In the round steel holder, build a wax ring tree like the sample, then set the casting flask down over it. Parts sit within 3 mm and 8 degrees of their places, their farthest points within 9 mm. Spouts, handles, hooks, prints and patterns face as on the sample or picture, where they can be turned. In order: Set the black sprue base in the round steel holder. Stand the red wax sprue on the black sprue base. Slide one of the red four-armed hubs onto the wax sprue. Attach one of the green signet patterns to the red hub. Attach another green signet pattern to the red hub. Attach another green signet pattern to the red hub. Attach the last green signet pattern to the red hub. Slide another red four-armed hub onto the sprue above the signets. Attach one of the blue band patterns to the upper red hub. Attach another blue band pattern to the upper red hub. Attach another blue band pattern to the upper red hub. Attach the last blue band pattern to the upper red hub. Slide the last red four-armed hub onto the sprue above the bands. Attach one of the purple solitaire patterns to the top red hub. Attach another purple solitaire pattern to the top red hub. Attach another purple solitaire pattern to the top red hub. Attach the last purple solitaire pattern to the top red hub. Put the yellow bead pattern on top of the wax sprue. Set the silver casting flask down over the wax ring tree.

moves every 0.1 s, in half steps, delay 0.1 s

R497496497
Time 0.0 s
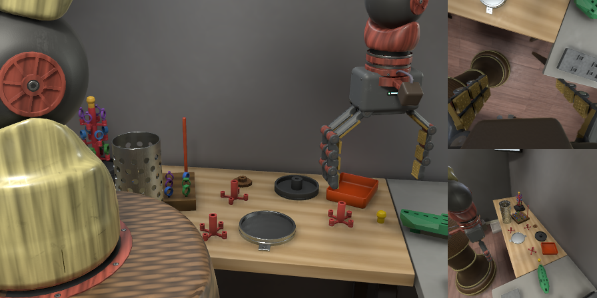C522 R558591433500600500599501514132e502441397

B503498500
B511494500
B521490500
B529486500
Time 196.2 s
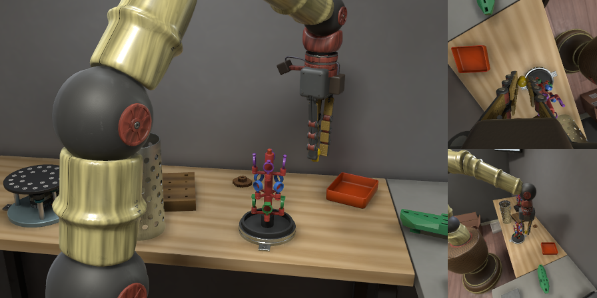C522 R544602502501600500447500415019e482504419

R421442487
R431456487
R448474490
R462488492
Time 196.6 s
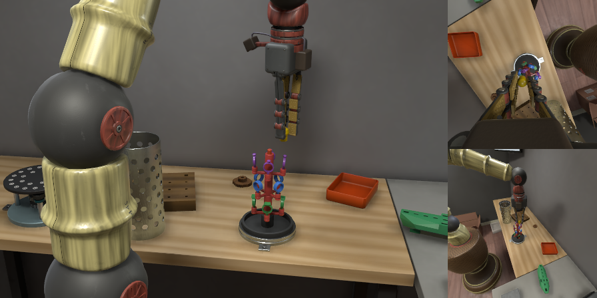C522 R528592499501600500447500415019e474500411

R480496496
R493496497
hold
hold
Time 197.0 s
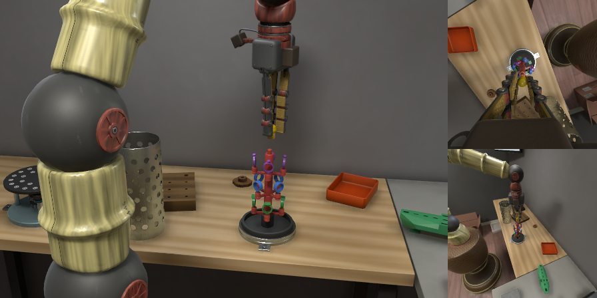C522 R525591499500600500447500415019e473500410

R496504498
R494512499
R496518500
R498520499
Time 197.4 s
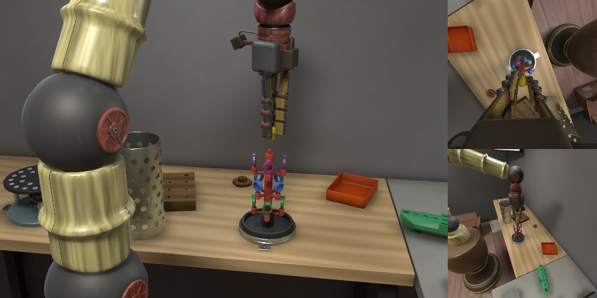C522 R524594499500600500447500415019e473500411

R498518499
R497512497
R497510497
R497508497
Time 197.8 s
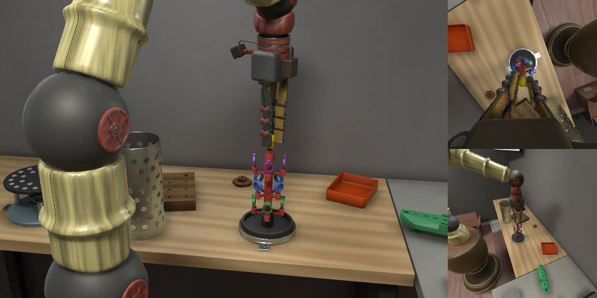C522 R524598499500600500447500415019e473501412

R499508497
R498508499
R498506499
hold
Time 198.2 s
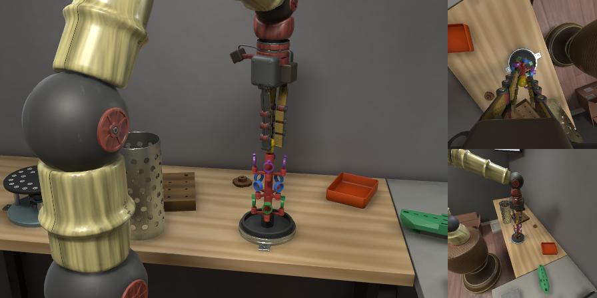C522 R524600499500600500447500415019e474501412

hold
R497506497
R497510497
R497508497
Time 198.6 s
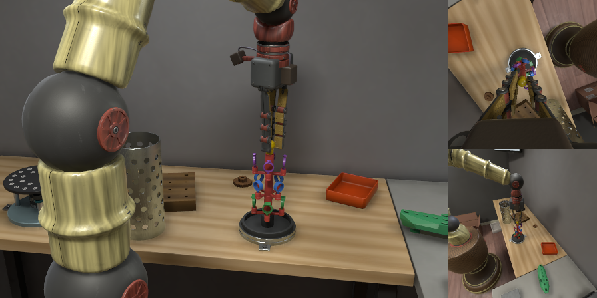C522 R524600499500600500447500415019e474501412

hold
hold
R497502497500500500514
R497498497
hold
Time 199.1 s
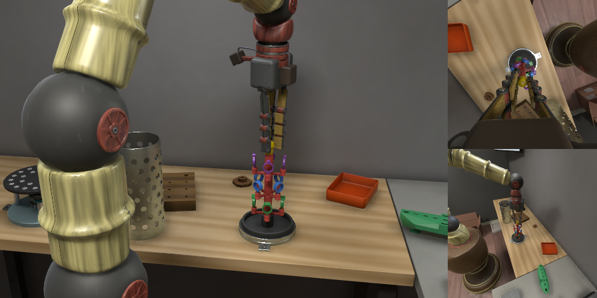C522 R524600499500600500447500415019e474501412

hold
hold
R499494497
hold
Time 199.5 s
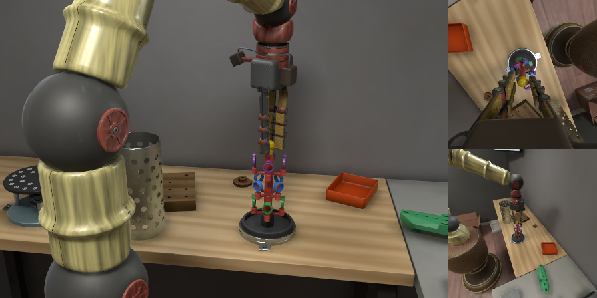C522 R524601499500600500447500415034e474501412

hold
hold
R499478497
R495460498
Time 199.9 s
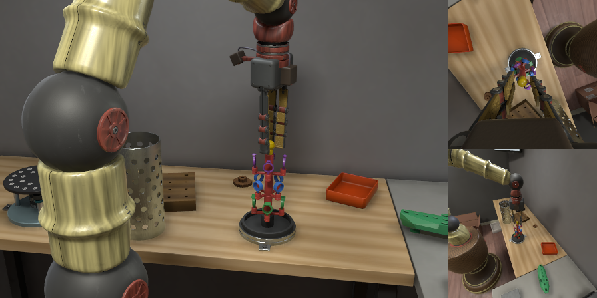C522 R524599499500600500447500415034e473501412

R475458498
R451468498
R428476499
R413480503500500500540
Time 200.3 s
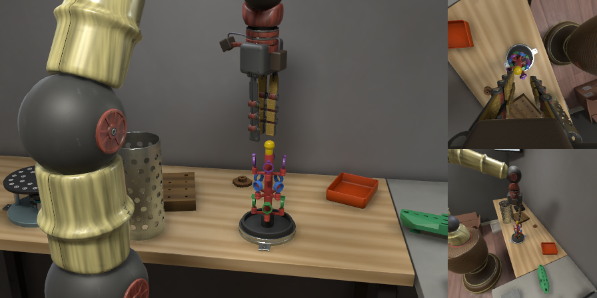C522 R515592499500600500447500415034e469499407

R403486503500500500540
R399488505499500502540
R397492505501500503540
R398498503501500503540
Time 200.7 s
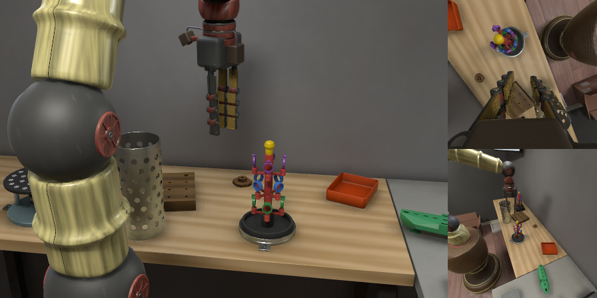C522 R493590501501600500447500415041e463498403

R397502500501500503540
R397504500499500502540
R398506498499498502540
R400508497501500503540
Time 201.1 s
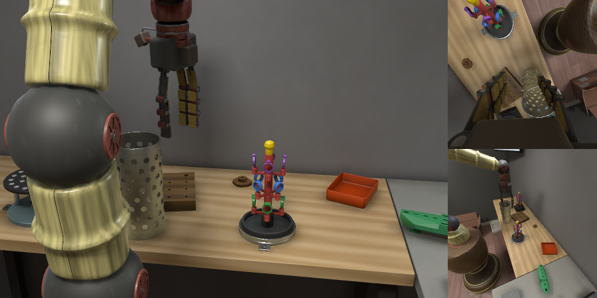C522 R471591501501600500447500415075e460497400

R412510496501500503540
R427512496501500503540
R452518499501500503539
R477524498
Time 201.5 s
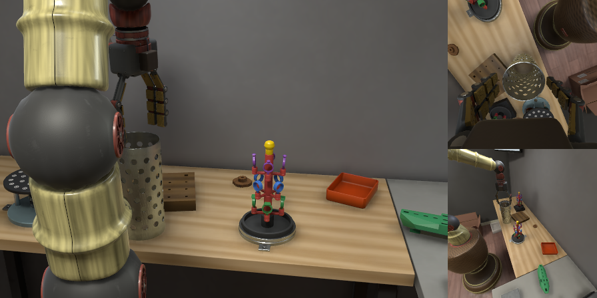C522 R454595501501600500447501415110e458498400

R494516499499500502500
R499504497
hold
hold
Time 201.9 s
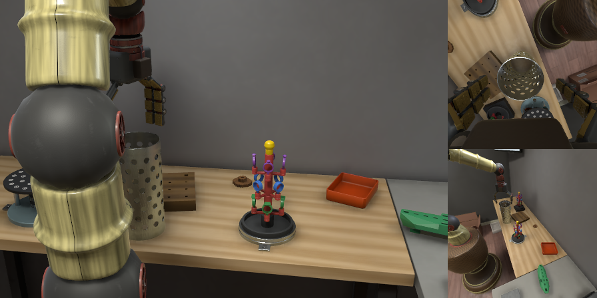C522 R453597501501600500447500415132e458498400

hold
hold
R504498500
R507498499
hold
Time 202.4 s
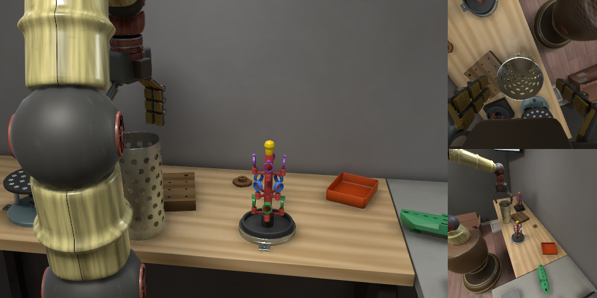C522 R454597501500600500447500415132e458498401

hold
hold
R502514501
R503532503
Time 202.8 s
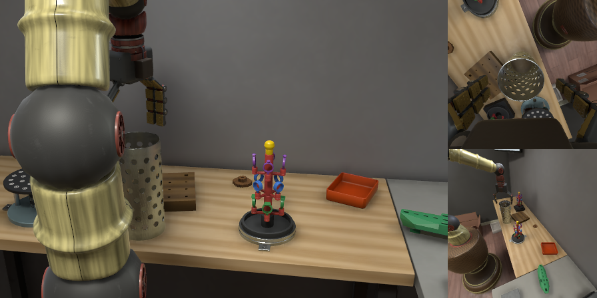C522 R454597501500600500447500415132e458498401

R504542502
R503542499
R501542498
R501542498
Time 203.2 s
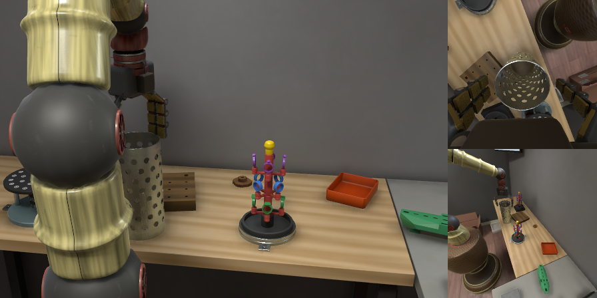C522 R454607502500600500447500415132e458499405

R501542498
R503540499
R503538499
R502534496
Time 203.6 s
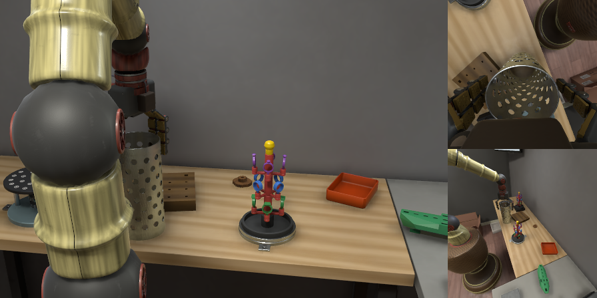C522 R454617502500600500447500415132e458501409

R501518498
R501504498
hold
R502496496500500500460
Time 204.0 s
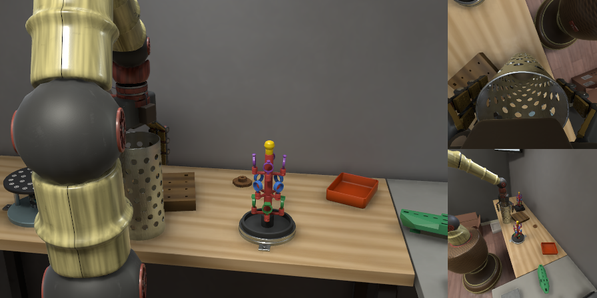C522 R454621502500600500447500415132e458501410

R501496498500500500460
R503496499500500500460
hold
R501498498502500501460
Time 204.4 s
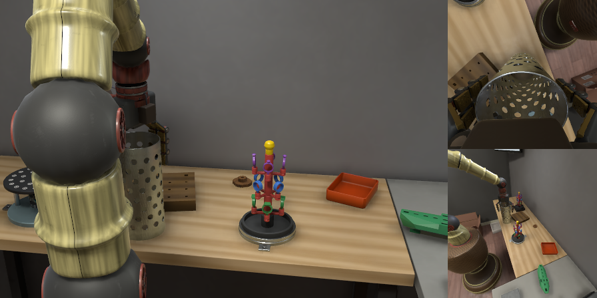C522 R454621502500600500447500415125e458501410

R501498498
hold
hold
R503498499500500500500
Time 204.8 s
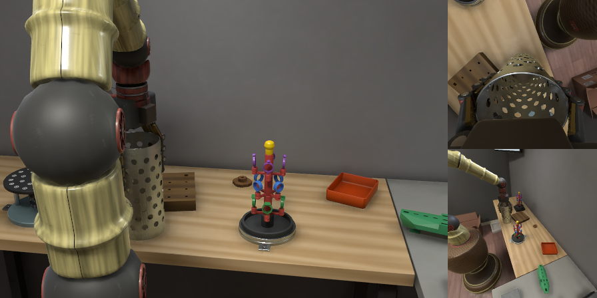C522 R454621502500600500447500415101e458501409

hold
hold
hold
R503478497
R510454498
